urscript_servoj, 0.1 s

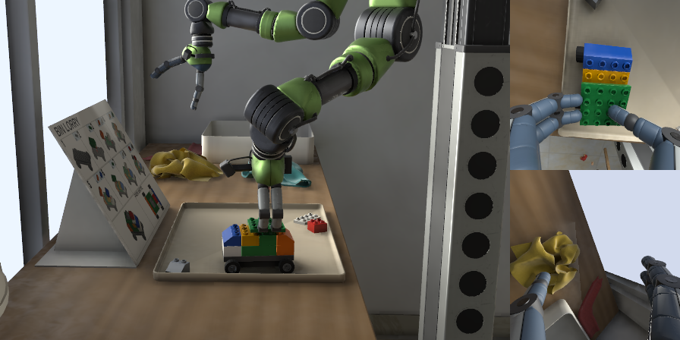R joints 18 17 83 6 -106 -4, 624 -368 254, 58 -5 -81, 78 -25 57, 126, tips 0 -75 146, 12 74 147, -12 74 147. L joints 47 4 71 34 -105 50, 357 415 86, 1 -8 -100, 11 -99 8, 32, tips 0 25 129, 12 -24 131, -12 -24 131. Torso joints 815. Base. Camera 360 1599 453, 2 -98 -22, -100 -2 1
servoj([0.3217, 0.3025, 1.4531, 0.1079, -1.8442, -0.0678]) # right
rq_move(0) # right
set_thumb([0.000, -0.075, 0.146]) # right
set_index([0.012, 0.074, 0.147]) # right
set_middle([-0.012, 0.074, 0.147]) # right
servoj([0.8159, 0.0741, 1.2412, 0.5864, -1.8340, 0.8677]) # left
rq_move(190) # left
set_thumb([0.000, 0.025, 0.129]) # left
set_index([0.012, -0.024, 0.131]) # left
set_middle([-0.012, -0.024, 0.131]) # left
set_torso([0.815])
set_base([0.000, 0.000, 0.0000])

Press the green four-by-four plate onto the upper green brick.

servoj([0.8165, 0.0785, 1.2247, 0.5840, -1.8239, 0.8600]) # left
rq_move(220) # left
set_thumb([0.000, 0.006, 0.118]) # left
set_index([0.012, -0.008, 0.124]) # left
set_middle([-0.012, -0.008, 0.124]) # left
set_base([0.000, 0.000, 0.0001])
